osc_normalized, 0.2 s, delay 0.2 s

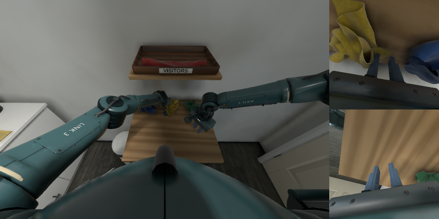R 423 -173 95, 6 0 -100, 82 57 5, 23. L 673 20 27, 57 2 -82, -4 100 -1, 23. Base. Head 0 48. Camera 108 1 598, 67 0 -74, 0 -100 0

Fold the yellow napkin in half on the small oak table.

[0.000, 0.000, 0.000, 0.000, 0.000, 0.000, 0.59, -0.002, -0.002, -0.030, 0.000, 0.000, 0.000, 0.56, 0.000, 0.000, 0.000, 0.000, 0.000]
